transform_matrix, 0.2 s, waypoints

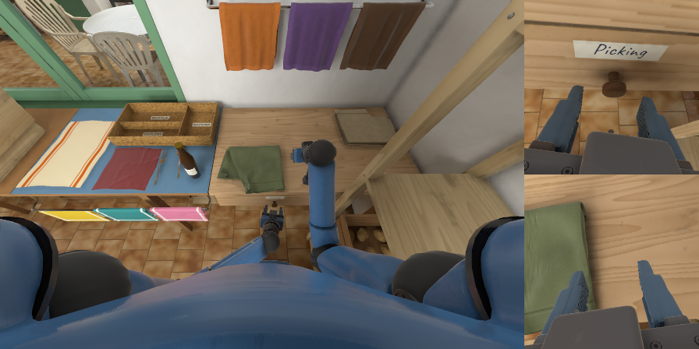R 546 -156 967, 59 4 -81, 7 -100 0, 55. L 411 -54 720, 78 -12 -62, -16 -99 0, 59. Base. Head 0 58. Camera 99 0 1539, 53 0 -85, 0 -100 0
right matrix: 0.807 0.072 0.586 0.546 0.059 -0.997 0.042 -0.156 0.588 0.001 -0.809 0.967; gripper: 0.055
left matrix: 0.608 -0.157 0.779 0.411 -0.099 -0.988 -0.122 -0.054 0.788 -0.003 -0.616 0.720; gripper: 0.059
base: 0.000 0.000 0.000
head: -0.001 1.012

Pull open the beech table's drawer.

right matrix: 0.807 0.072 0.586 0.546 0.059 -0.997 0.042 -0.155 0.588 0.001 -0.809 0.967
left matrix: 0.608 -0.157 0.779 0.417 -0.099 -0.988 -0.122 -0.055 0.788 -0.003 -0.616 0.717
